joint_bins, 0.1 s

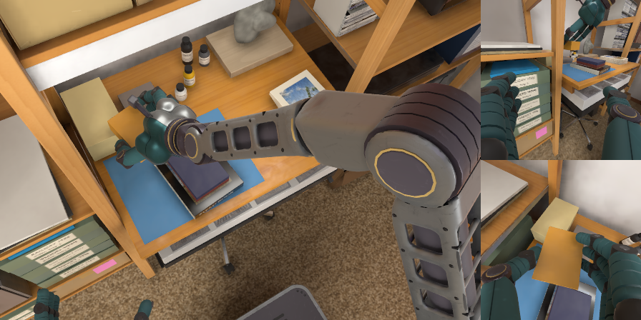R joints -34 39 -18 113 29 -11 46, 818 71 169, 68 24 -70, 44 -89 12, 98, tips 0 -61 232, 37 46 233, 0 65 235, -37 56 235. L joints 75 46 7 129 76 71 -99, 487 354 54, 82 -57 -7, -57 -82 3, 202, tips 0 120 232, 37 -117 234, 0 -117 234, -37 -117 234. Torso joints 21. Camera 243 171 1173, 33 -26 -91, -51 -86 6

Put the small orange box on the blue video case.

125 123 126 139 130 121 128 104 128 128 128 128 128 128 128 128 128 128 128 128 128 128 128 128 128 128 128 255 128 128 128 128 128 128 128 128 128 128 128 128 128
